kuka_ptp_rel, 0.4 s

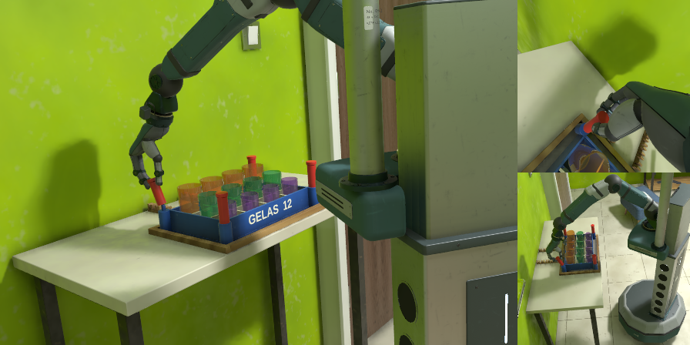R joints -50 42 83 34 6, 443 492 124, -22 -16 -96, 68 68 -27, 15, tips 15 32 124, 21 63 125, 4 62 125. Torso joints 612. Base. Camera -848 504 411, 96 -19 -22, -22 -97 -8

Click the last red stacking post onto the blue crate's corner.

PTP_REL {A1 -0.04, A2 -0.52, A3 1.51, A4 -1.22, A5 0.03}
GRIP(0.5)
